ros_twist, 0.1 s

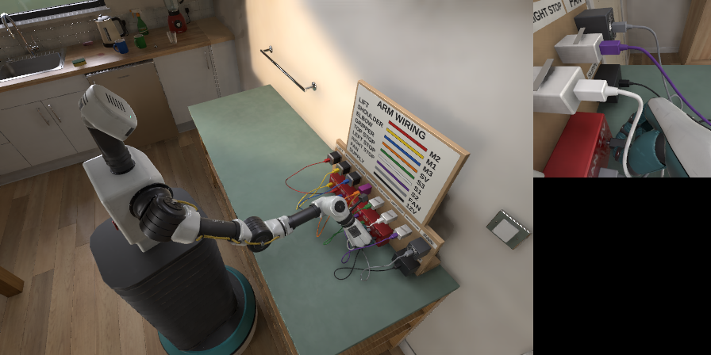R 632 -490 44, 62 -17 -77, -40 -91 -12, 0, tips 12 38 123, 16 59 126, 7 45 63, -10 43 56, -22 42 51. Base. Camera -15 -741 1039, 40 57 -72, 78 -62 -6

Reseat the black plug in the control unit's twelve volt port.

twist: {linear: {x: 0.015, y: -0.006, z: 0.002}, angular: {x: -0.01, y: -0.03, z: -0.04}}
gripper: {position: 0.000}
thumb: {thumb_x: 0.000, thumb_y: 0.000, thumb_z: 0.000}
index: {index_x: 0.000, index_y: 0.000, index_z: 0.000}
middle: {middle_x: 0.000, middle_y: 0.000, middle_z: 0.000}
ring: {ring_x: 0.000, ring_y: 0.000, ring_z: 0.000}
little: {little_x: 0.000, little_y: 0.000, little_z: 0.000}
cmd_vel: {linear: {x: 0.000, y: 0.000}, angular: {z: 0.00}}
